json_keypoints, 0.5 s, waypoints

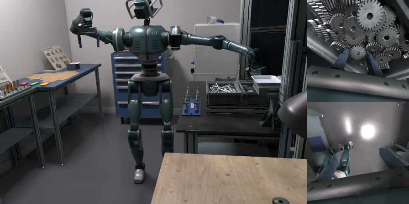R 309 -368 1227, 0 0 -100, 0 -100 0, 110. L 410 749 949, 4 25 -97, -92 -36 -14, 49. Base. Camera 2158 184 1410, -95 -7 -30, -6 100 -4
{"right": {"points": [308.9, -368.0, 1347.0, 308.9, -303.0, 1227.0, 308.9, -433.0, 1227.1]}, "left": {"points": [405.1, 718.7, 1064.7, 378.8, 736.6, 944.0, 442.2, 761.3, 953.4]}, "base": [0.0, 0.0, 0.000]}

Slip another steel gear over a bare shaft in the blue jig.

{"right": {"points": [309.1, -367.9, 1346.9, 309.0, -303.0, 1226.9, 309.0, -433.0, 1227.0]}, "left": {"points": [406.4, 720.2, 1053.4, 398.6, 745.3, 935.4, 425.1, 755.7, 939.4]}, "base": [0.2, -0.2, 0.000]}
